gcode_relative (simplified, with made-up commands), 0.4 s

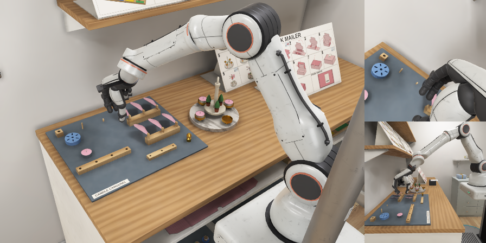R 756 159 139, 2 -4 -100, 100 -4 2, 47, tips 21 32 177, 33 101 178, 9 101 178, -14 57 94, -31 56 85. Base. Camera -215 617 898, 63 -49 -60, -59 -80 4

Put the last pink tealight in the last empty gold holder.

G91 G1 X-8.5 Y90.0 Z-42.6 A1.6 B-0.5 C-6.8 S47.1
